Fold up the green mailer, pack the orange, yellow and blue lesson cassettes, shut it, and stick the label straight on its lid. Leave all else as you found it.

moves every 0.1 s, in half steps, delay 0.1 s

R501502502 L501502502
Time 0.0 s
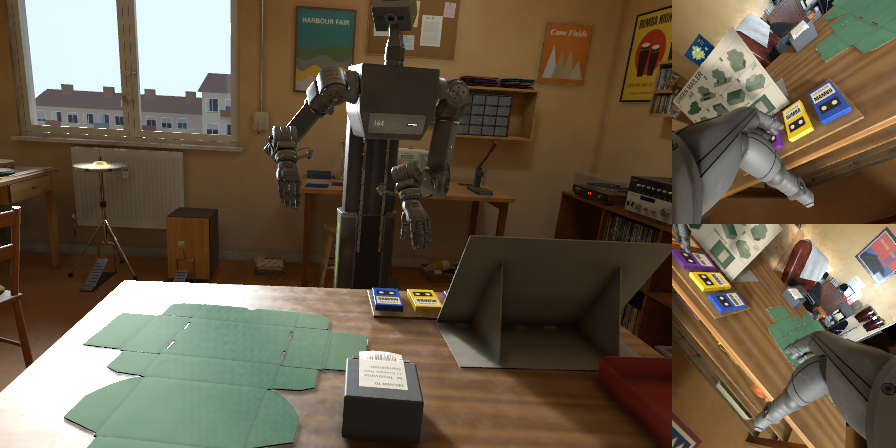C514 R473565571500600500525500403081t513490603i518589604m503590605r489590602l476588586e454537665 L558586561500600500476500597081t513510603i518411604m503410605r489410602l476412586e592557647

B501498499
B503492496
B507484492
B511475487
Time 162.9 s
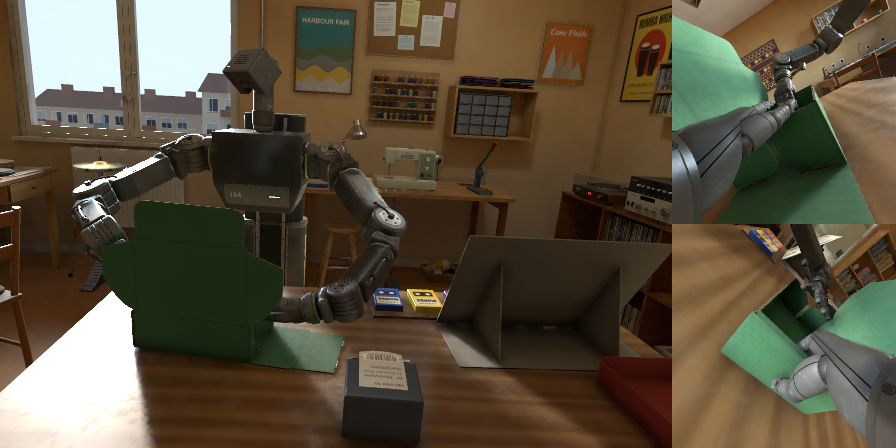C514 R408611479506600494597493479005t513531603i518548604m504549605r490550601l477551592e348564549 L466612473445580522583553515041t558427573i529378580m505369584r480376578l458394566e537571532

L557422508l498500498e541458505
L579408507499500498500t499498498l501500500e547448508
Rt501516493i499491497m500493497l501500500 L591414504495504489500t498496498l502500501
L588424496489508478500t498496498
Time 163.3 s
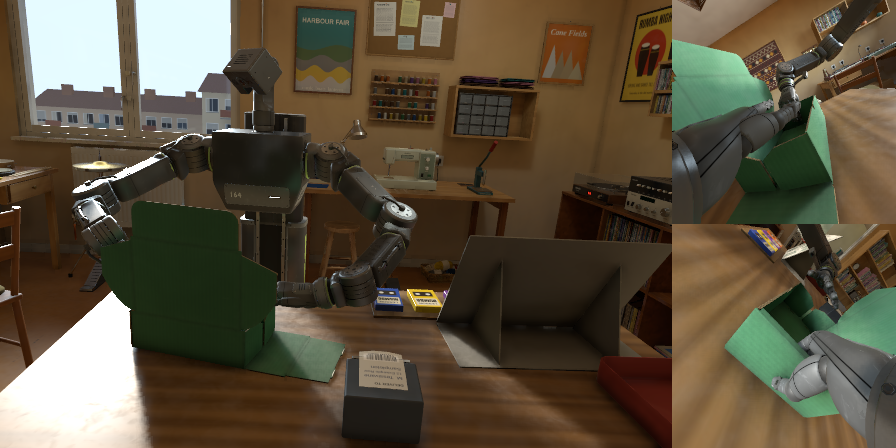C514 R409611478506600494597493479004t513532603i518549604m504549605r490550601l477550591e348564549 L475600473446581522584552516044t559430575i529378580m505369584r480376578l457396569e547563535

L575440488485512469500
L560454484482514464500t499499499
L549464482479514461500
L540472484478514459500e485446472
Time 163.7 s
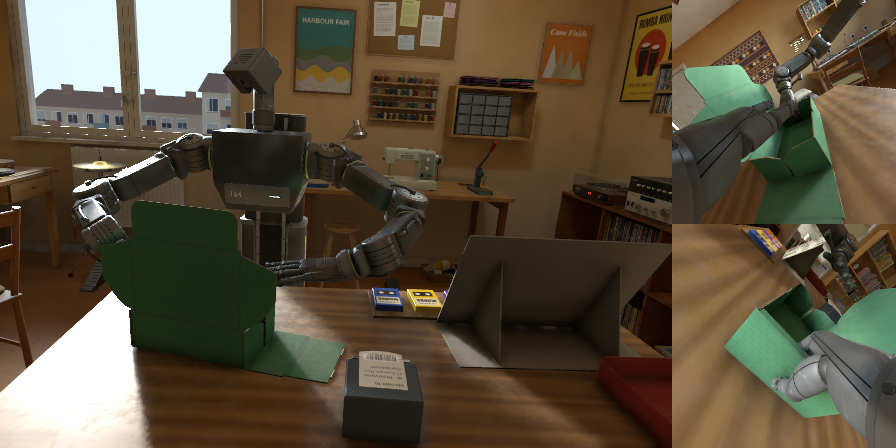C514 R409611478506600494597493479004t513532603i517549605m504549605r490550601l478550591e348564549 L488590471462591517592538506040t557427573i529378580m505369584r480376578l458396569e550554533

L536476484478514459500e482440468
L533476484478514459500e481436470
L533476484479514461500e479442473
L531478485480514462500e477444475
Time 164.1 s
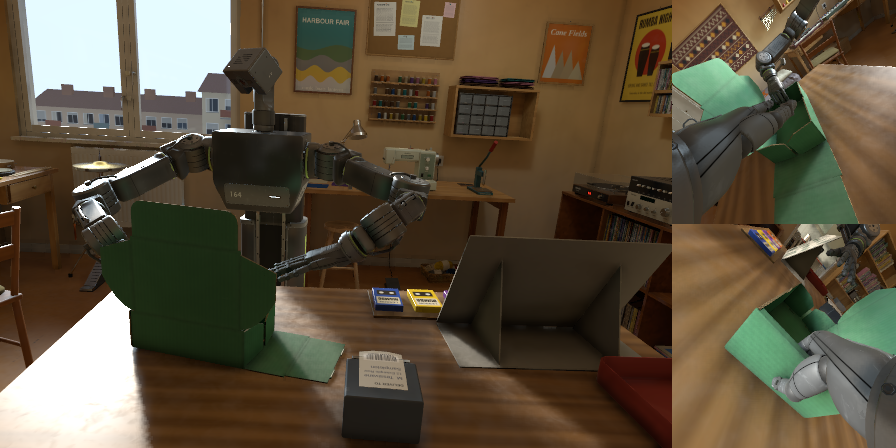C514 R409611479506600494597493479004t513532603i517549605m504549605r490550601l478550591e348564549 L494587468482598509598518496040t557427573i529378580m505369583r480376578l458396569e550546531

L522486489486510473500
hold
hold
hold
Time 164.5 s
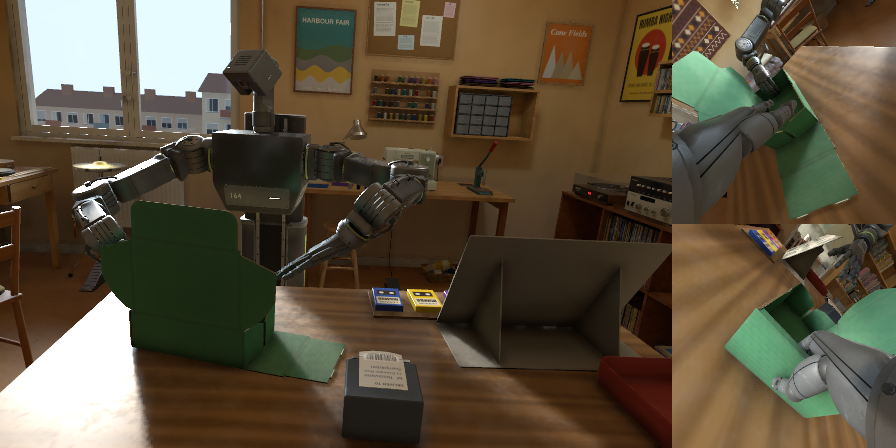C514 R409611478506600493597493479004t513532603i517549605m504549605r490550601l478550591e348564549 L498584465500600500599500489040t557427573i529378580m505369584r480376578l458396569e549539530

hold
Rt500516493i500491496r499500500l499500500
hold
L502502506
Rr500499500l500499500
hold
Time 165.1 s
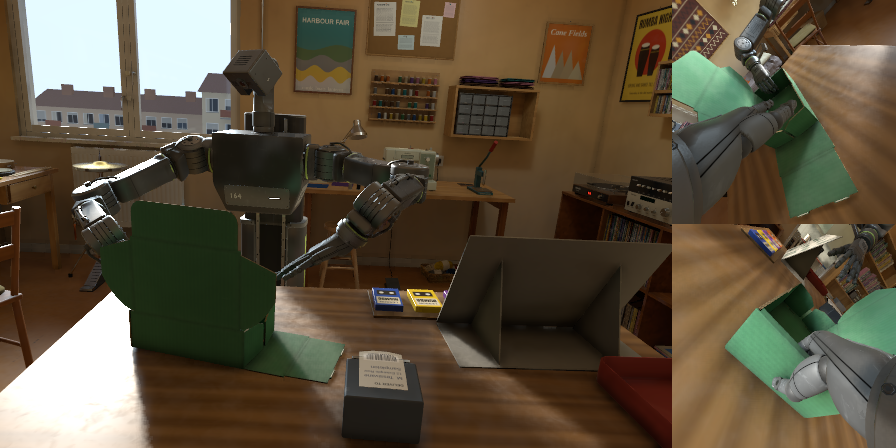C514 R409611478506600494597493479004t513532603i517549604m504549605r489550602l477550592e348564549 L498584465500600500599500489040t557427573i529378580m505369584r480376578l458396569e549539530

L501500504
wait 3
Lm500499498
Lt504510507i496504505m500507507r501502502
L502502503t502534521i491514514m499543523r502521518l502508509
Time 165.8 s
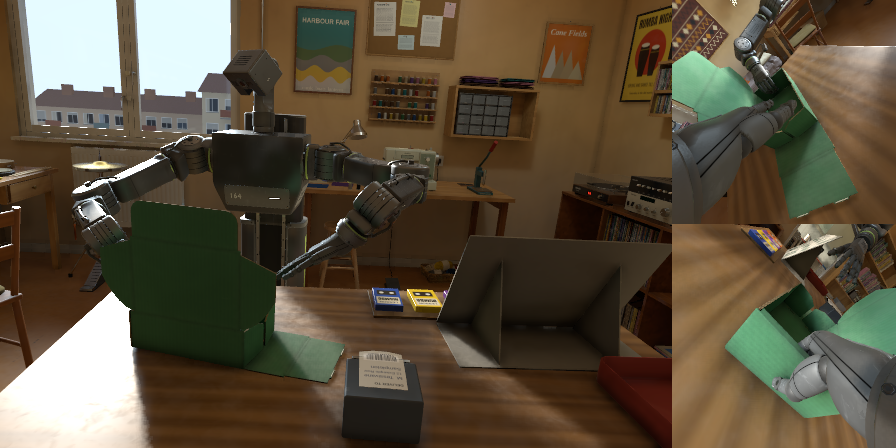C514 R409611478506600493597493479004t513532603i517549604m504549605r489550602l477550592e348564549 L498584465500600500599500489040t557427573i529378580m505370584r480376578l458396569e549539530

Lt482561531i488525520m499579507r507564519l510536520
Lt456571524i490525517m501582473r510584490l521564505
Lt458552512i492518509m502551459r509566462l521561475
Lt469530500i496508503r505530461l509538465
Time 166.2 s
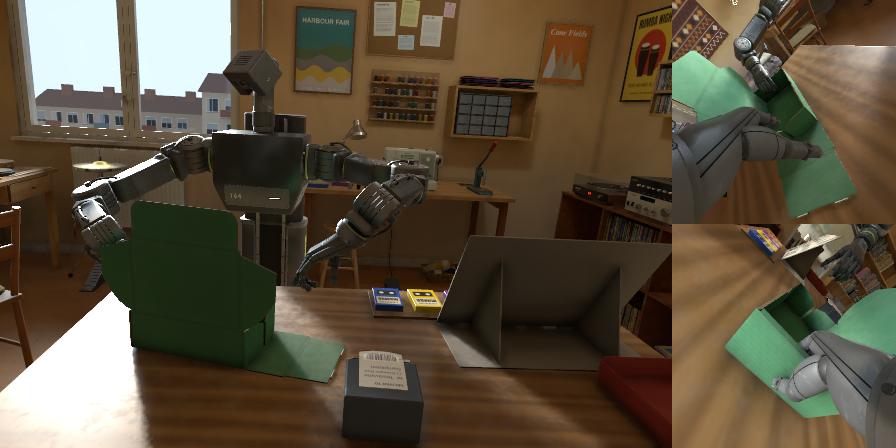C514 R409611478506600493597493479004t513532603i517549604m504549605r489550602l477550592e348564549 L498584465500600500599500489047t535491606i516406602m504457584r489452589l478445585e549539530

Lt488513497r501506481l505510473
Lt494506498m500501495r500501494l504500493
Lt497502499m500500496r500500496l501499496
Lr500499496
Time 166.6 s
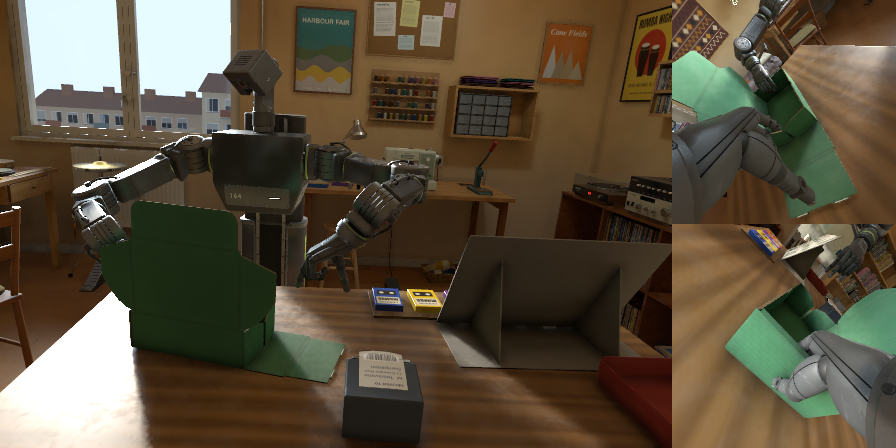C514 R409611478506600493597493479004t513532603i517549604m504549605r489550602l477550592e348564549 L498584465500600500599500489061t514510603i513411604m505463565r492467559l482468552e549539530

Rt499516493r500498500 L505508504498496504500t499496501i500509500
R501498504498498501500 L509524506493488510500t500492501i500515493
R496498505498494501500 L516542508487480517500t500489497i500516488
R493498505500492500500 L520552508482476520500t500487490i500511488
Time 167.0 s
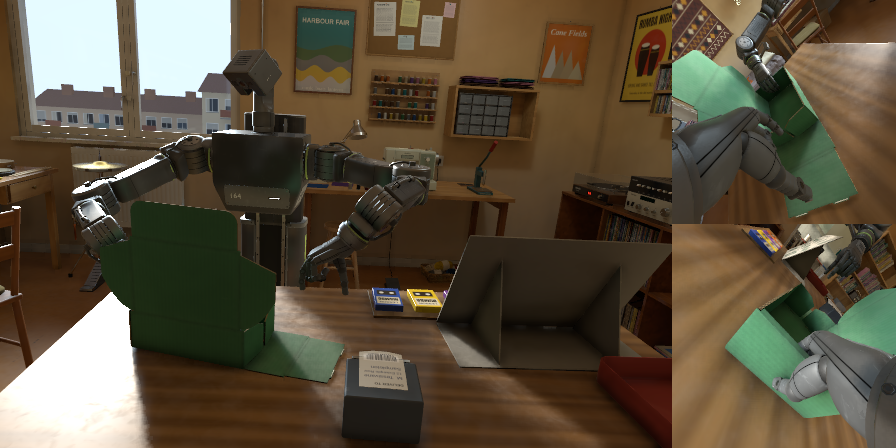C514 R408611479506600493598493480004t512532603i517549604m504549605r489549602l477550592e348564549 L498587466496600497600504494045t513503604i513427598m505463563r492466555l482467550e552541533

R492500506500488500500 L523560508481474521500t500488487i500503494
R489500505500488500500 L520572508479474522500t500492493i500501499
R487500507500486500500 L519582509482476520500t500493501i501508498m500500498r500500499l501500499
R489500505500488500500 L515592507486484515500t500500499i500501499m500501500r500501500l501500500
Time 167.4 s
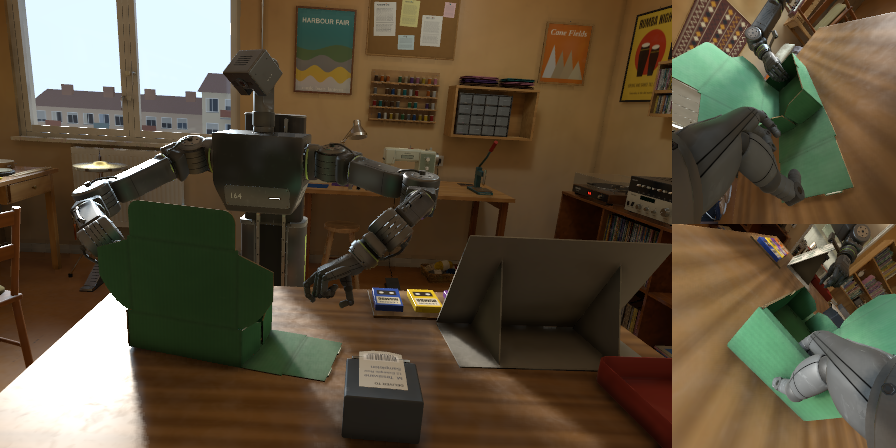C514 R407611479506600493599493486004t512532603i517550604m504549605r489549602l477550592e348565549 L501597466486598486599515506032t513491594i513431592m505463563r492466555l482467550e558546539

R493500505 L511590505493490510500t500497498i500503499m500501500r500501500e491542501
Ri500490496r501498499l500499500 L505582504t499501495i499496500m500500501r500500501e481534487
R500500503501498502500 L502564503
L502540503t500501498
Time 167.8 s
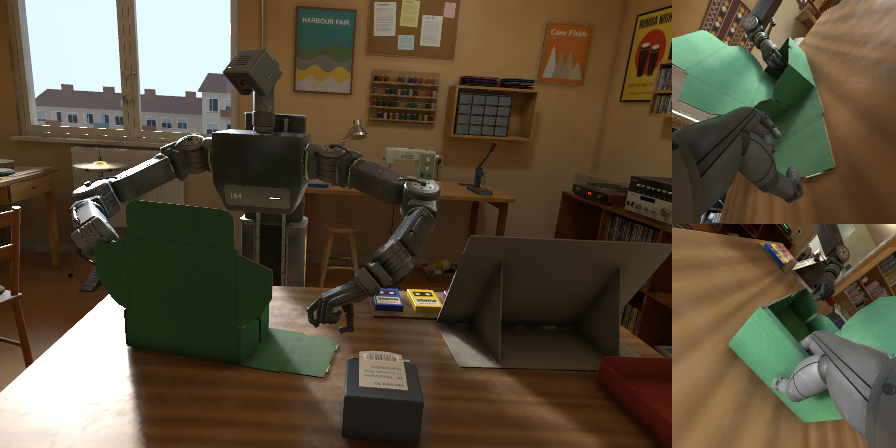C514 R405611479507600494599492490004t513532603i517550604m504549605r490548602l477549592e348565549 L502611466482597481597521511028t513489592i513433591m505464562r492467556l483467550e560553543

hold
hold
R502498503
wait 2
Rr499500500l500499500
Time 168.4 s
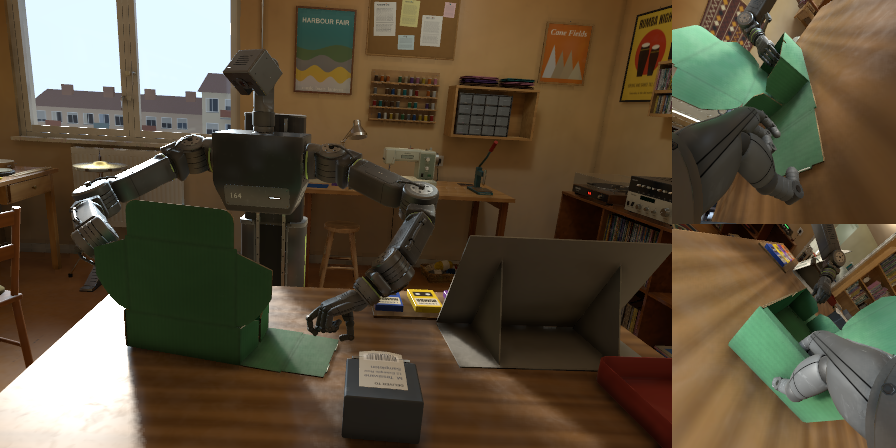C514 R405611479506600494599493490004t513532603i517550604m504549605r489548602l477548592e348564549 L502614466482596481597521511030t513490591i513431591m505463563r492466556l483467550e559554542

R501498504 L501500502
L501498502
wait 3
R502504503 L500500483500506500500
R502510503t500523488i500486494m500492496r501498500l500499500 L497502465499510498500
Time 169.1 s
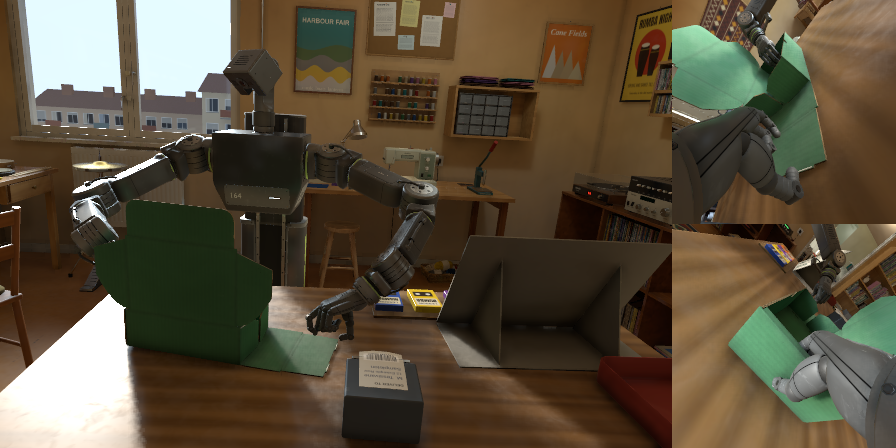C514 R405611480506600494599493490004t513532603i517550604m504549605r489548602l477548592e348564549 L502614466482596481597521511030t513490591i513431591m505463563r492466556l483467550e559554542

R502514503t500524487i500485494m500491496 L495500455499514498500
R502514503t500526486i500484493m500490495r501497499 L494504460499512498500
R502514503i500483493r500497499l500499500 L494514475
L493526487500504500500
